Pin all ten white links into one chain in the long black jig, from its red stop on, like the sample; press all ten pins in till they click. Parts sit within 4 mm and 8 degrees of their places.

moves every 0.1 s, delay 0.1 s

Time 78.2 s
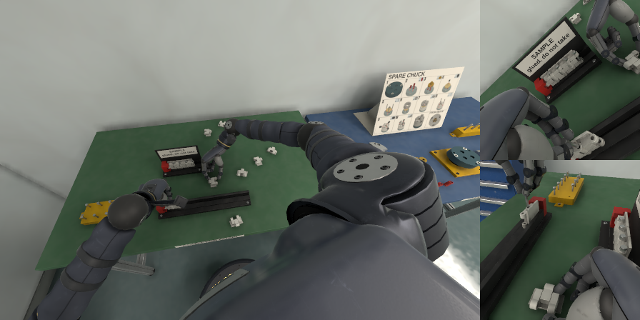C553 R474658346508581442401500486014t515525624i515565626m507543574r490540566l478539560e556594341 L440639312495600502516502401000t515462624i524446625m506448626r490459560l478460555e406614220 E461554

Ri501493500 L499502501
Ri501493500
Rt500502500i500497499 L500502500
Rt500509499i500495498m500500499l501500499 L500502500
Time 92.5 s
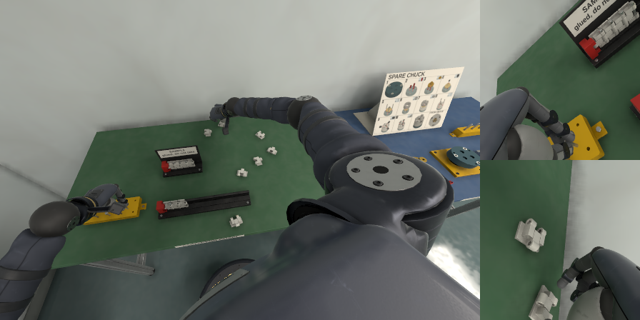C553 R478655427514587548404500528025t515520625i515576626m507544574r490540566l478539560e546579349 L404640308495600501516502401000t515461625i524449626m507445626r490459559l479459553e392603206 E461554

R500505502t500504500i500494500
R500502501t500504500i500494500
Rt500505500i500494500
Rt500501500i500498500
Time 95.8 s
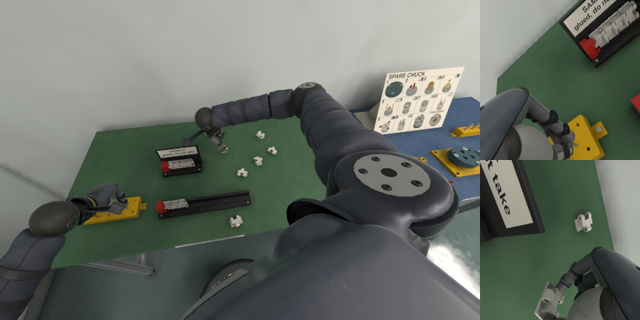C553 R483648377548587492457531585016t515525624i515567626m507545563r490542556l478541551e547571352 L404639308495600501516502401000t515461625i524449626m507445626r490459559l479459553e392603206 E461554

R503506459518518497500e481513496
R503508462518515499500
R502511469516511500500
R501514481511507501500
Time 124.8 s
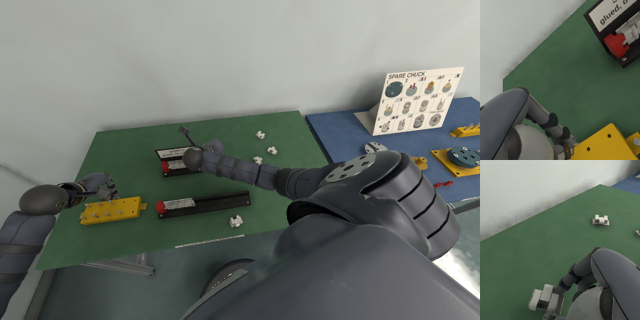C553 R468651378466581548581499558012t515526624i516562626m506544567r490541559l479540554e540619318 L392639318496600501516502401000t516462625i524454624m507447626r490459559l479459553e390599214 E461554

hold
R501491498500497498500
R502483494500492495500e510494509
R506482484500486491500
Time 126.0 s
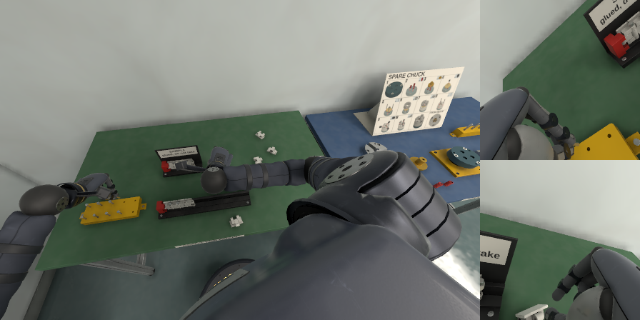C553 R477641351481592534520470593001t516534623i517554623m506544564r490543557l478541552e560612324 L392639317496600501516502401000t516462625i524454624m507447626r490459559l479459553e390599213 E461554

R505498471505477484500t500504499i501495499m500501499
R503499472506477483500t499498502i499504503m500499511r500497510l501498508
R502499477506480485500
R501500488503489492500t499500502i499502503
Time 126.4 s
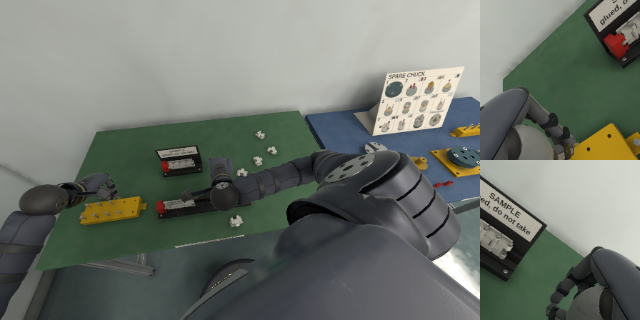C553 R480640339492593537480462590000t516536623i517553624m506543569r490540561l478540555e565608326 L392639318496600501516502401000t516462625i524454624m507447626r490459559l479459553e390599214 E461554

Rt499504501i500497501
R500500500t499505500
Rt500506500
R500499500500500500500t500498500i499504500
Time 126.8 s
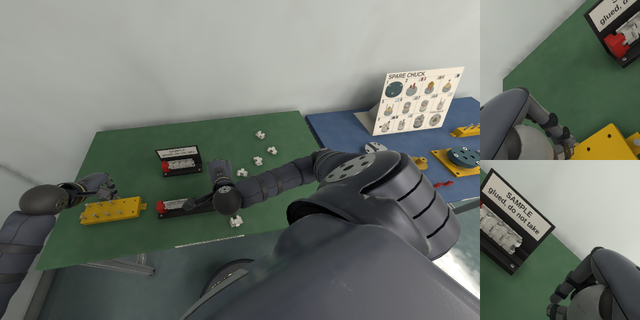C553 R480640337494592538473462588000t515538625i517552626m506544574r490540566l479539559e565607327 L392639317495600501516502401000t516462625i524454624m507447626r490459559l479459553e390599213 E461554

R500494500t500489500i498514500
R500487500t500480500i499521500
R500480500
R500477500
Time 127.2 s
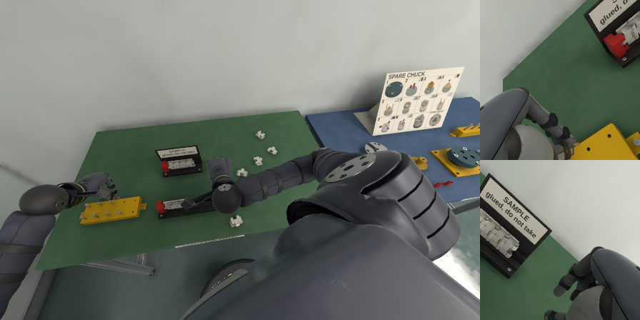C553 R480636337494592538473462588015t515526625i515567626m506544574r490540566l479539559e565607328 L392639317495600501516502401000t516462625i524454624m507447626r490459559l479459553e390599214 E461554

R500480500
R500487500
R500494500
hold
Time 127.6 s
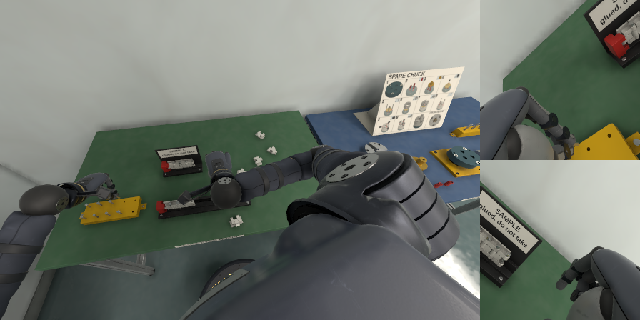C553 R480629337494592538473462588024t515519625i515574626m506544574r490540566l479539559e564606329 L392639317496600501516502401000t516462625i524454624m507447626r490459559l479459553e390599214 E461554

hold
hold
R505499501496499499500 Lt499494498
R511499503491497498500
R518499506485496496500e525477510
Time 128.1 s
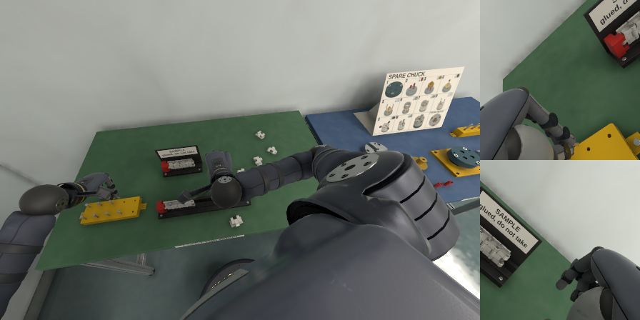C553 R481629337494593536472464589025t515519625i515574626m506544574r490540566l479539559e564605329 L392639317496600501516502401000t516462625i524454624m507447626r490459559l479459553e390599214 E461554

R523498507480495495500
R525497508478494494500
R524497507478493494500
R522498506479494495500
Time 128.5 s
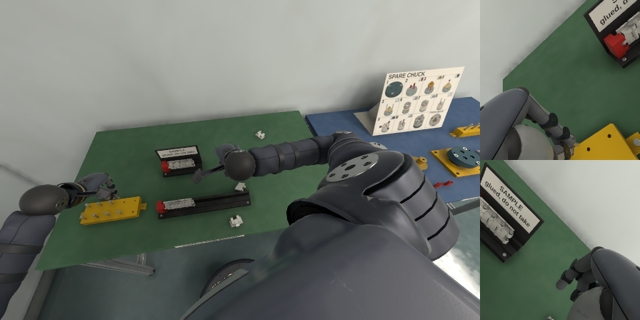C553 R490629339499600510464491593025t515519625i515574626m506544574r490540566l479539559e577593333 L392639317496600501516502401000t516462624i524454624m507447626r490459559l479459553e390599213 E461554

R520498505481495496500
R515499504486496497500
R510499503491498498500
R505499501495499499500
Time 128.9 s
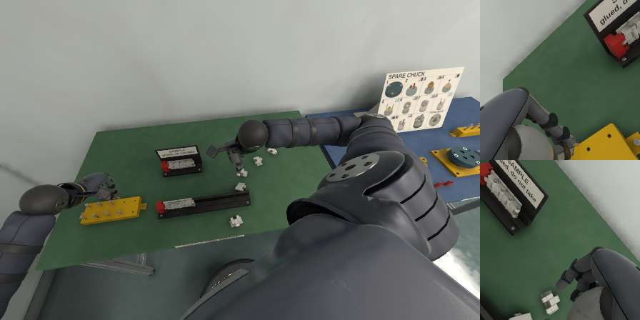C553 R498628341506598484457517588025t515519625i515574626m506544574r490540566l479539559e587581334 L392639317496600501516502401000t516462624i523454624m507447626r490459559l479459553e390599213 E461554

hold
R500500500
hold
R500499501t500498500i499502500 L501499500
R499491503500501501500t500497500i499503500 L505493500
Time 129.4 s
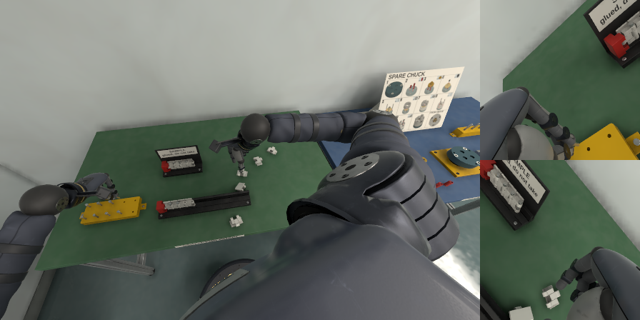C553 R500627341507598479456522587025t515519625i515574626m506544574r490540566l479539559e589579334 L392639317496600501516502401000t516462624i524454624m507447626r490459559l479459553e390599214 E461554

R499484507500503503500 L513486500
R504493511500509508500 L529486499500500501500
R511508514500516513500 L544490499
R517520513501520516500 L553494499499500501500
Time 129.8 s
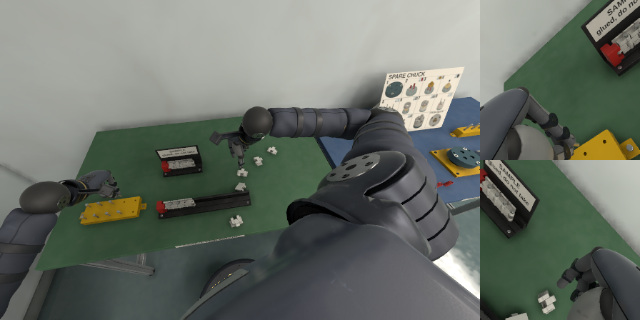C553 R500624344500598479460519590029t515517625i515576626m506544574r490540566l479539559e591576334 L399635317495600501516502401000t516462624i523454624m507447626r490459559l479459553e390600215 E461554

R519525510502521518500 L555495499499500501500
R519527505503521518500 L554498498499500501500
R519527501504521517500 L553500499499500501500
R518527498505520517500 L553500499499500501500
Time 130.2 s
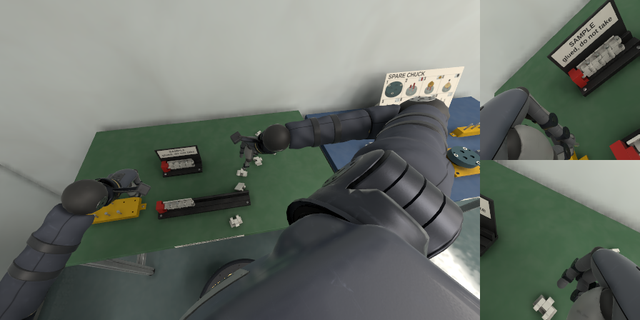C553 R506634349470594486486510598029t515516625i515577626m506544574r490540566l479539559e602564328 L421633317493600500516501401000t516462624i524454624m507447626r490459559l479459553e396605221 E461554

R517528497506520516500 L554499499499500501500
R514529500506518514500 L550498499499500501500
R508528503506516512500e499531490 L543498499499500501500e519506521
R500523503505510508500 L531500499
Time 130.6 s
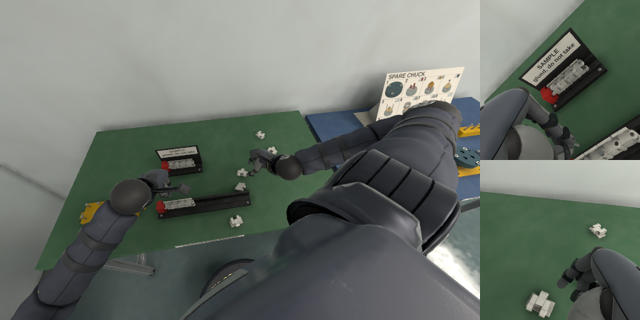C553 R512645349448585505512502599029t515516625i515577626m506544574r490540566l479539559e604567324 L444633316492600499516501401000t516462624i524454624m507447626r490459559l479459553e406610230 E461554

R495517502 L519501500
R496510501 L508502500
R498503500500501500500 L502501499500501500500
hold
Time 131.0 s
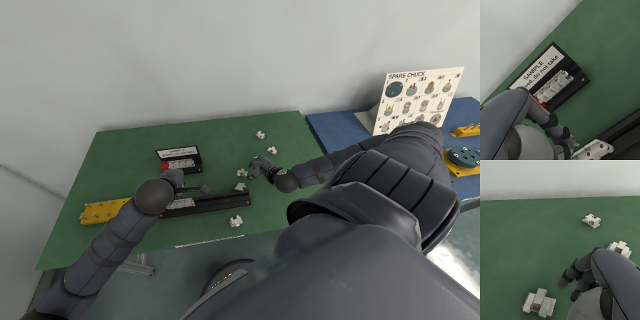C553 R511653350443581513521499598029t515516625i515577626m506544574r490540566l479539559e603577321 L453633316491600499516500401000t516462624i524454624m507447626r490459559l479459553e411612235 E461554

hold
R497503500t500506500i500494500 L500503497
R495507501500501500500t500507500i500493500 L500507495500500501500
R494510501t500507499i500493499 L500509494
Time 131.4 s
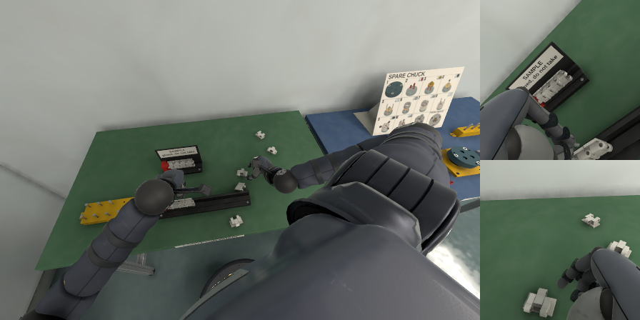C553 R511654350443581514522499598027t515517625i515576626m506544574r490540566l479539559e603578321 L453633316491600499515500401000t516462624i524454624m507447626r490459559l479459553e411612234 E461554

R493509501t500506499i500492499 L500509495
R495507501t500505500 L499509497
R496504501t500503500 L498507498
Rt500503500i500496500 L498505499
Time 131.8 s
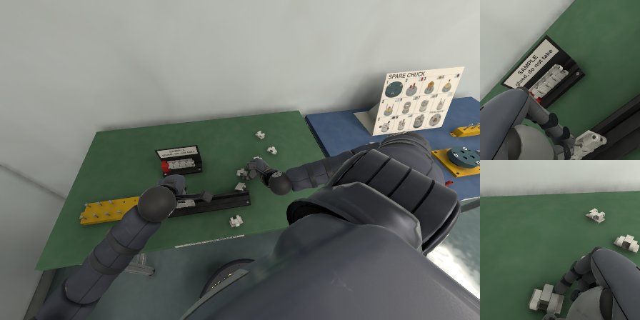C553 R508657350443581514523499597014t515526624i515566625m506544574r490540566l479539559e601583319 L453637314490600499515500401000t516462624i524454624m507447626r490459559l479459553e411613232 E461554

R500501500t500505500i500496500 L499503500
Rt500501500i500499500 L499503501
Rt500505499i501496499m500500499r500501499
Rt500509497i501492497m500500497r500500497l500500497 L499502501
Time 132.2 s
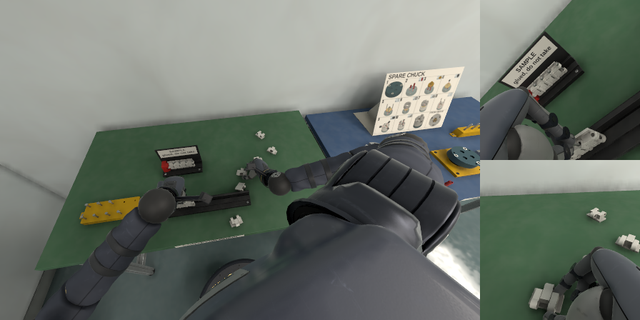C553 R508658351443581514523499597012t515527625i515565626m506544574r490540566l479539559e601584319 L452639314490600499515500401000t516462624i524454624m507447626r490459559l479459553e411613231 E461554

Rt501511497i502490497l501500497 L500502501
Rm500500497r500500497 L500502500
Rt501511497i502488497m500500497r500500497l501501498 L501502499t501493498
Rt500511497m500500497r500500497l500500498 L500502499
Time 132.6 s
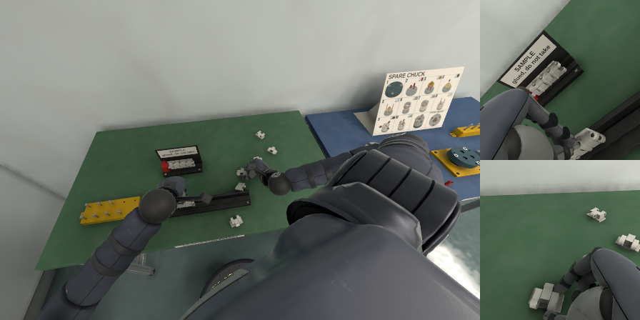C553 R508658351443581514523499597010t516529624i516564625m506544571r490540563l479539557e601584319 L452640314490600499515500401000t516462624i524454624m507447626r490459559l479459553e411614230 E461554

Rm500500497r500500497l500500498 L500502500
Rm500500497r500500497l500500498 L500502500
L500501500
Rm500500497r500501497l500501498
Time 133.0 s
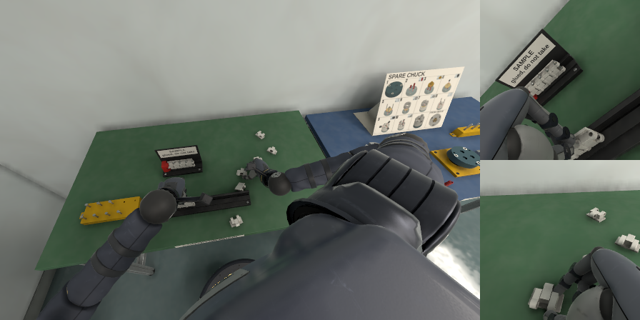C553 R508658351443581514523499597010t516529624i516564625m506544567r490540560l479540554e601584319 L452641314490600499515500401000t516462624i524454624m507447626r490459559l479459553e411614230 E461554

hold
Rm500500497l500501498
R499497500 L500501500
R499492499m500501498r500501499l500501499 L500502500
R499484500 L500502500
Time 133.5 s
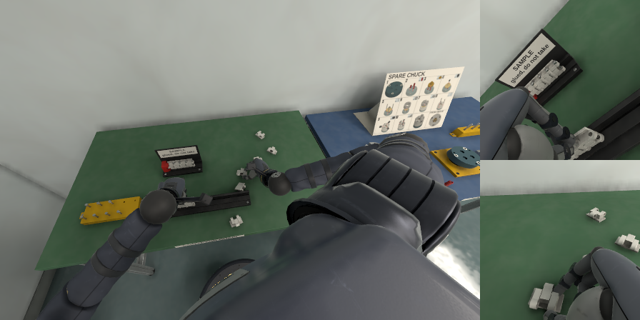C553 R508658350443581514523499597010t515529624i516564625m506544563r490541557l478541551e601584319 L452641314490600499515500401000t516462624i524454624m507447626r490459559l479459553e411614230 E461554

R500479500t501509498i501490497r500502499 L500502500
R500485500t500505499i500493498m500500501
Rt500504499i500494498m500500502r499501501l501499501
R500499500m500499503r499500502l501499502
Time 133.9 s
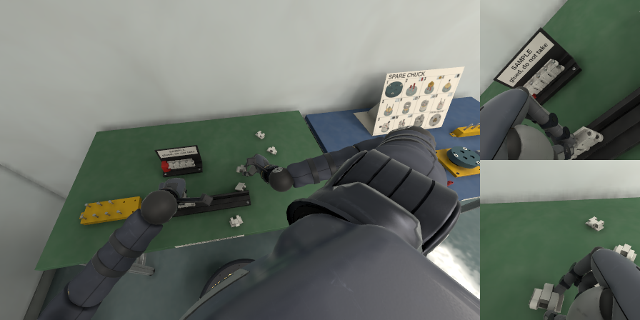C553 R508651350443581514523499597011t515529624i515564625m506545562r490542556l478542551e602580321 L452642314490600499515500401000t516462624i524454624m507447626r490459559l479459553e411614230 E461554

Rr500499503
Ri501495499m500500502l500500502 Lt500495499m499505498
Lt500498499i500499500m500502499
L499501500t500501500m500499500
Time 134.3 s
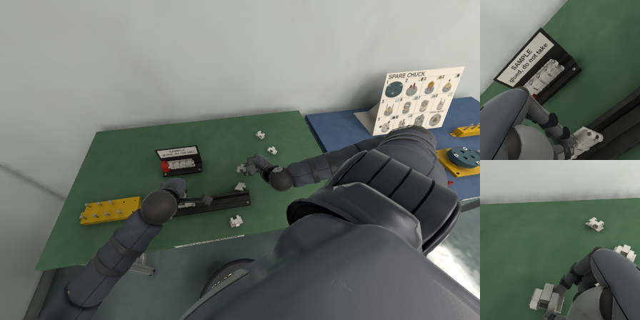C553 R508651350443581514523499597011t515528624i515564625m507544565r490542559l479541553e602579321 L452642314490600499515500401000t516462625i524454624m507447626r490459559l479459553e411614229 E461554

Lt500502500i500497501m500498500
L500500500t501503500i501495502m500497500
L500495499t501504500i502491503m500496500
L500490499t500511500i502477502m500489499r500500502l500500502
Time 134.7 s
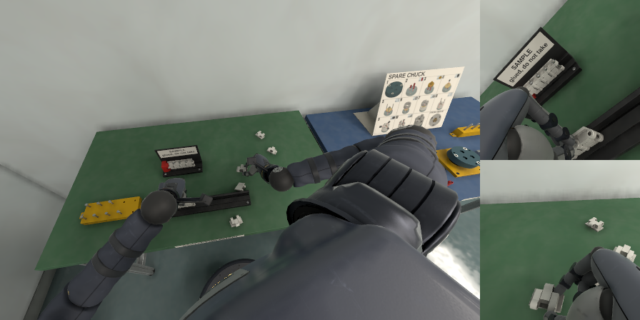C553 R508651350443581514523499597011t515528624i515565625m507544566r490542559l478541554e602579321 L452642314490600499515500401001t516464625i523454624m506444626r490459559l479459553e411614229 E461554

L502489496501500499500i500476500m500487498l500500503
L505492493501500498500t499506499i500477497m500489497
L506496490501500497500i498482496m500493498r500500502
L506499489501500496500t499500500m500497499l500500502
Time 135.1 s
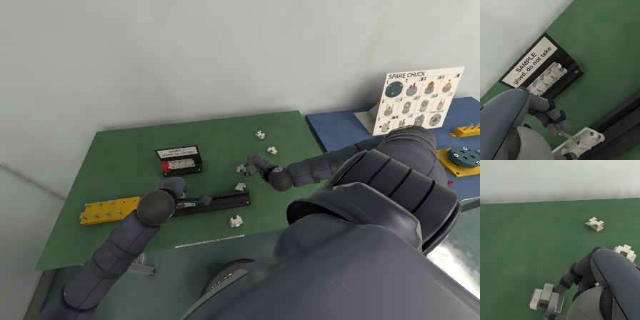C553 R508651350443581514523499597011t515528624i515565625m507544566r490542559l478541554e602579321 L453638312492600500515501401029t516474625i524430625m506430625r490459561l478459556e411614229 E461554

L503503493501499497500i500503501m500503501r500500502
L501506498i501511502m500505501r500500502
L501508500m500505501r500500502l500501501
L500508500i500507501
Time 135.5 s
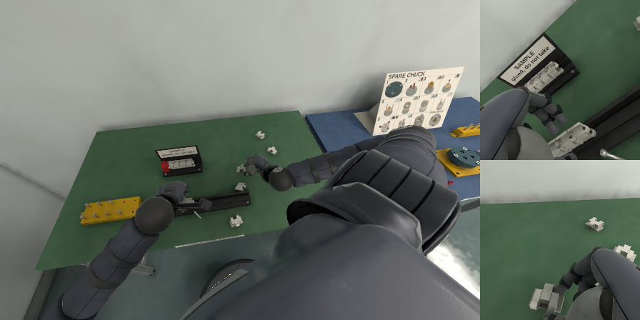C553 R508651351443581514523499597011t515528624i515565625m507544566r490542559l478541554e602579321 L455639310496600501516502401032t515474625i524426624m506430625r490459563l478459558e411616226 E461554

L500508500r500501501
L500508500r500501501l501501501e498499498
L500508500
R499499500 L499507500r500500501
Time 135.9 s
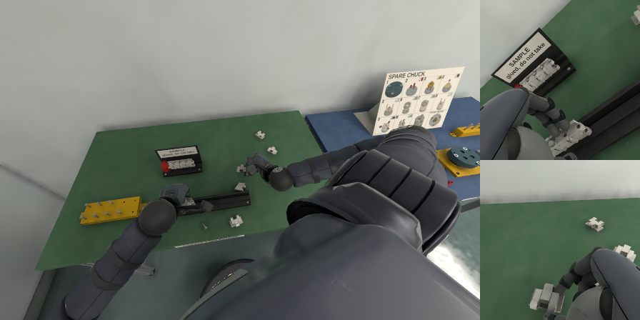C553 R508651350443581514523499597011t515528624i515565625m507544566r490542559l478541554e602579321 L455643310495600501516502401027t515474625i524433625m506433625r490459565l478460559e411616225 E461554

R499491499499498497500 L500507500
R497482498499494494500 L500506500
R492481494499488490500 L500505499
R487484490499483485500
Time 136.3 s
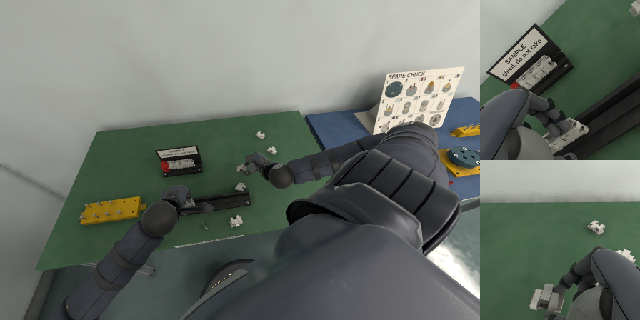C553 R507647350446583511519499598011t515528624i515565625m507544566r490542559l478541554e602576322 L455646310495600501516502401027t515474625i524433625m506433625r490459566l479461559e411616224 E461554

R482488491500480482500 L500498499
R479491493501479482500t501504500i500494499m500500501 L500493500
R478494493502479482500 L500486501
R478495491504479481500 L499482500
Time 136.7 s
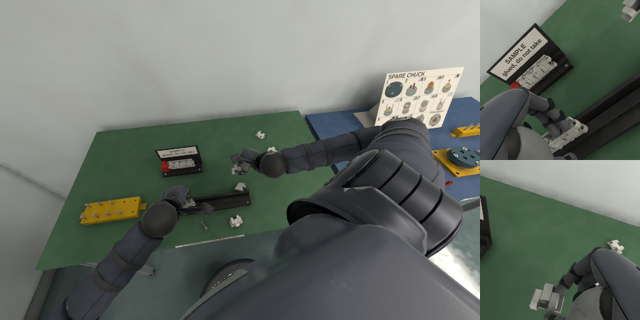C553 R501642346466594499491498600011t515528624i515564625m507544566r490542559l478541554e598578326 L455645310495600501516502401026t515474625i524433625m506433625r490459566l479461559e411616224 E461554

R478496488505479482500t501505499e472523512 L493483500
R479496486507479483500e469520512 L483487499
R479497484508479483500e468521510 L468495498
R479498483509479484500 L454500497
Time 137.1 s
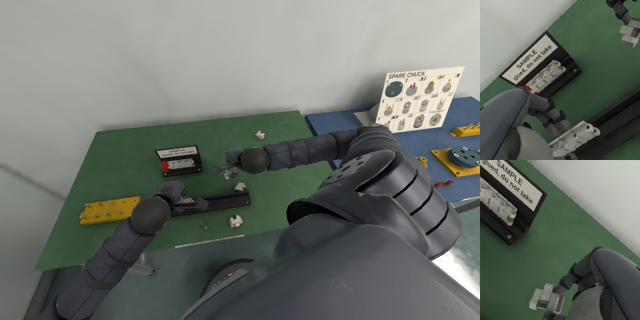C553 R493640341493600500460497592011t516528625i515564626m507544567r490542559l478541554e586587331 L452638309495600501516502401026t515474625i524433625m506433625r490459566l479461559e408614225 E461554

R480499481511479485500 L446503496
R482500480512479485500 L444504496
R483500479513479486500 L445504497
R484501479514479488500 L445504497e478480477
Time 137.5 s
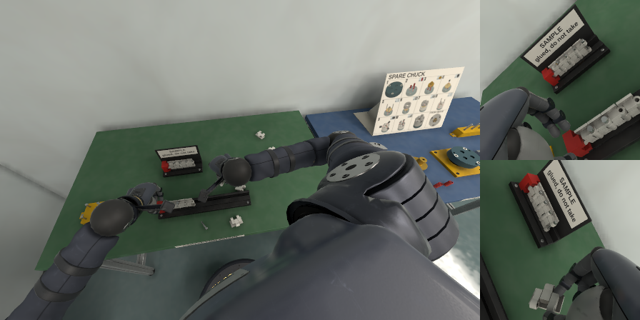C553 R485640334514598516433497574011t516528625i515564626m507544567r490542559l478541554e573596333 L431639308495600501516502401026t515474625i524433625m506433625r490459566l479461559e398609215 E461554

R485501478515479489500 L445504497
R486501478516480490500t499505499 L445503497
R488501477516480492500 L451505497
R490501477516479493500 L458507497
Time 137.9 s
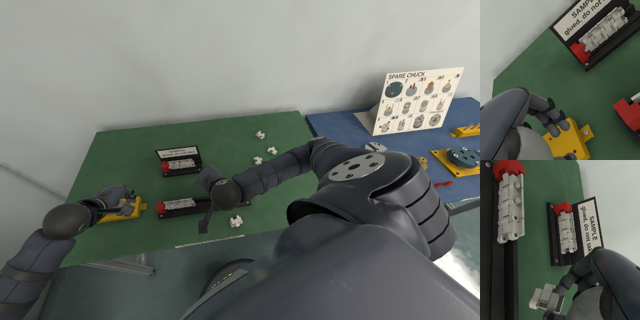C553 R479640326521588543413496550011t516528625i515564626m507544567r490542559l478541554e560602333 L407641307496600501516502401026t515474625i524433625m506433625r490459566l479461559e390601206 E461554

R492501478517479494500e485504500 L473510498
R495501478518479496500e488502501 L487512499
R497502479518479497500 L497509500
R498503481518479498500
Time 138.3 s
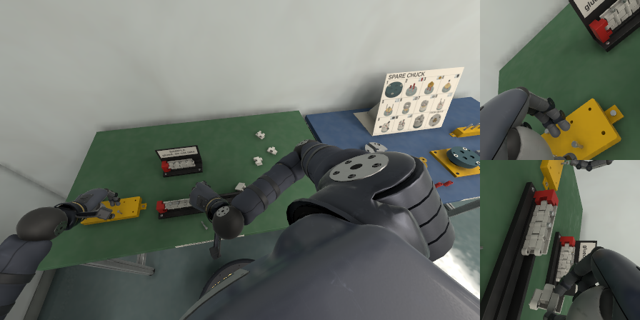C553 R475640317510571569402496519011t515528625i515564626m507544567r490542559l478541554e554605333 L394645306496600501516502401026t515474625i524433625m506433625r490459566l479461559e388598202 E461554

R496508487516481500500
R494513493514484501500
R495515499509490501500
R498515504504495500500
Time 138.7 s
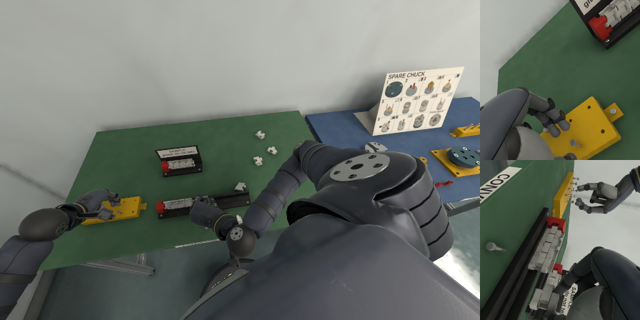C553 R472642312489552585401496490011t515528625i515564626m507544567r490542559l478541554e554605333 L394645306495600501516502401026t515474625i524433625m506433625r490459566l479461559e388599202 E461554

R500510504501498500500
hold
hold
hold
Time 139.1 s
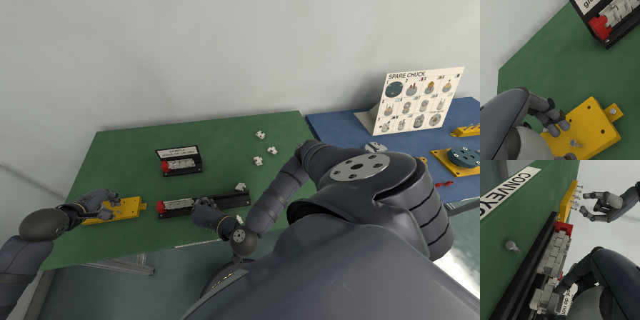C553 R472646313485548586401496485011t515528625i515564626m507544567r490542559l478541554e555604333 L394645306495600501516502401026t515474625i524433625m506433625r490459566l479461559e388599202 E461554

R499501501
R499502503501501500500
R499502505
R499502505e497497503
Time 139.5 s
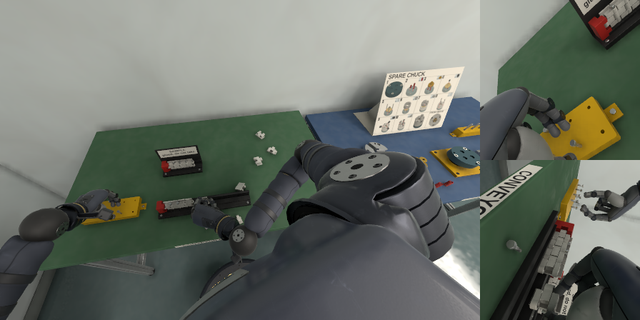C553 R471647314486548587401496486011t515528625i515564626m507544567r490542559l478541554e555604333 L394645306495600501516502401026t515474625i524433625m506433625r490459566l479461559e388599202 E461554

R499502504
R500503502
R500504501499500499500
R500505500498500499500
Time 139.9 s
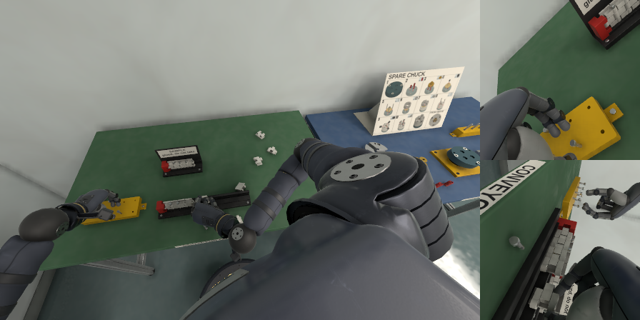C553 R471648315486548587401496486011t515528625i515564626m507544567r490542559l478541554e555603334 L394645306495600501516502401026t515474625i524433625m506433625r490459566l479461559e388599202 E461554

R500504500496500500500
R500503501495500500500
hold
hold
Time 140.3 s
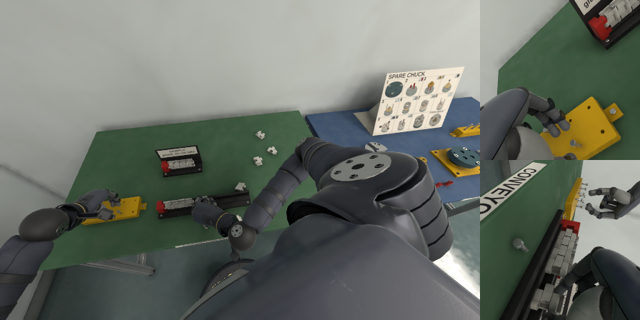C553 R471649315486553584401496487011t515528625i515564626m507544567r490542559l478541554e555603334 L394645306495600501516502401026t515474625i524433625m506433625r490459566l479461559e388599202 E461554

hold
Rt500502499i500497499
R501500499t501500500i500500501
Rt500499500i500502500
R500500499499499499500t500497500i500503500
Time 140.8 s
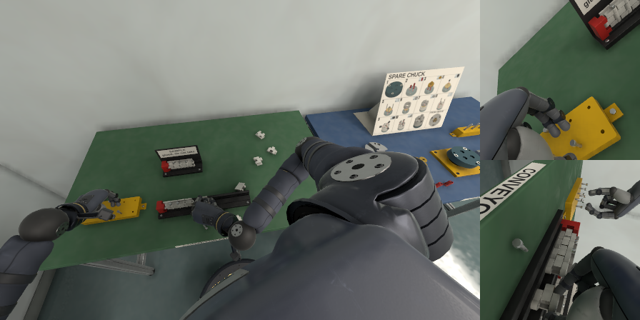C553 R471649315486553584401496487012t514527624i515565626m507544567r490542559l478541554e556603334 L394645306495600501516502401026t515474625i524433625m506433625r490459566l479461559e388599202 E461554

R500500501498492498500t500496500i500504499
R501500502496483497500t500492500i500508500m500500502r500500502l500500501
R503503502495479496500i500508500r500499504l501498503
R504507501494478496500t500496500i500505500m500500502r500499505
